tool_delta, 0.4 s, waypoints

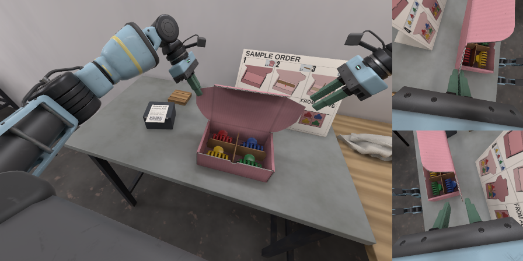R 347 266 376, -49 85 18, 33 -1 94, 35. L 11 306 491, 51 85 -16, -32 1 -95, 2. Base. Head 19 46. Camera 1338, 0 72 70, 100 0 0

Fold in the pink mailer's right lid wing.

R500514522502500496500 L500500500500500500498 B500500500
